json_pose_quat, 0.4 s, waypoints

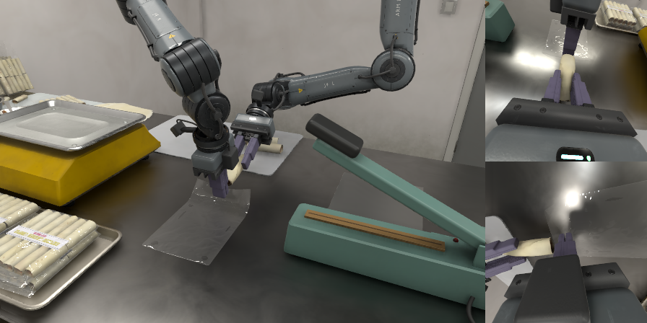R 435 -40 34, -24 2 -97, 96 -11 -24, 2. L 341 -29 62, 84 -10 -53, -12 -99 0, 23. Base. Camera 1076 210 433, -86 -27 -43, -30 95 1
{"right": {"position": [0.435, -0.040, 0.034], "rotation": [0.089, -0.740, -0.661, 0.083], "gripper": 0.002}, "left": {"position": [0.341, -0.029, 0.062], "rotation": [0.027, 0.874, -0.052, 0.483], "gripper": 0.023}, "base": [0.000, 0.000, 0.000]}

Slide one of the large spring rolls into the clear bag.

{"right": {"rotation": [0.090, -0.740, -0.661, 0.084], "gripper": 0.000}, "left": {"position": [0.348, -0.030, 0.065], "rotation": [0.030, 0.865, -0.050, 0.499], "gripper": 0.021}}
